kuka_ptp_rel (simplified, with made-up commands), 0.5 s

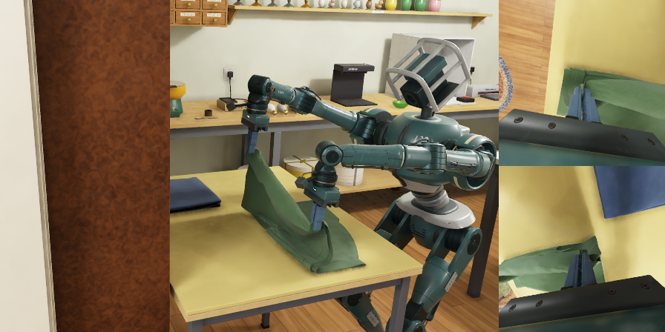R joints 114 22 -98 45 -78 101 -144, 612 -229 1043, 10 -1 -99, -22 -98 -1, 4. L joints 104 9 -107 38 -72 87 -165, 646 139 926, 10 -1 -100, -22 -98 -1, 5. Torso joints 266. Base. Camera 1627 1142 1554, -56 -76 -32, -81 58 5

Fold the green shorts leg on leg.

R: PTP_REL {A1 0.10, A2 -0.57, A3 -0.17, A4 -0.72, A5 -0.30, A6 -0.03, A7 -0.31}
R: GRIP(5.1)
L: PTP_REL {A1 0.00, A2 -0.10, A3 0.14, A4 -0.31, A5 -0.23, A6 -0.90, A7 -0.14}
L: GRIP(0.0)
